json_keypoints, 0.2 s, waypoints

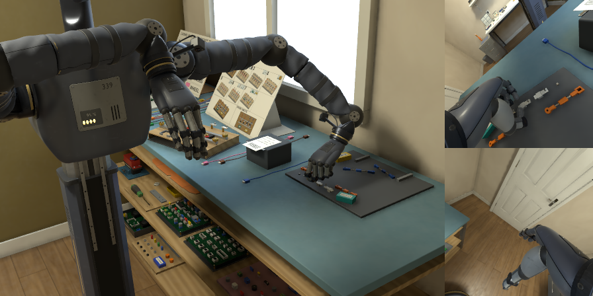R 435 73 1168, 0 0 -100, 100 0 0, 96, tips 15 -12 123, 21 106 124, 4 106 125, -13 107 122, -28 104 102. L 229 619 824, 0 0 -100, 0 100 0, 9, tips 18 -30 106, 18 -64 108, 7 -44 74, -10 -40 66, -21 -39 59. Base. Camera 1258 -327 1544, -79 46 -40, 52 85 -5
{"right": {"points": [434.7, 73.0, 1288.0, 376.7, 73.1, 1168.0, 492.7, 73.0, 1167.9], "thumb": [14.9, -12.1, 123.1], "index": [21.1, 105.7, 124.2], "middle": [3.9, 106.3, 125.3], "ring": [-12.6, 106.7, 121.6], "little": [-28.2, 104.4, 102.2]}, "left": {"points": [228.2, 619.2, 943.7, 228.7, 633.9, 823.7, 228.7, 604.8, 823.7], "thumb": [17.6, -29.9, 106.5], "index": [18.0, -64.1, 107.7], "middle": [6.6, -43.7, 74.3], "ring": [-9.6, -39.8, 65.8], "little": [-21.4, -39.3, 59.5]}, "base": [0.0, 0.0, 0.000]}

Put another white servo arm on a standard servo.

{"right": {"points": [435.2, 73.0, 1287.9, 377.2, 73.0, 1167.9, 493.2, 73.0, 1167.9], "thumb": [14.9, -12.0, 123.1]}, "left": {"points": [229.9, 618.9, 921.2, 229.8, 633.5, 801.3, 229.9, 604.5, 801.2], "thumb": [17.8, -29.2, 106.3], "index": [17.9, -64.6, 108.1], "middle": [6.6, -43.8, 73.8], "ring": [-9.6, -39.8, 65.9], "little": [-21.4, -39.1, 59.2]}, "base": [0.5, 0.0, 0.000]}
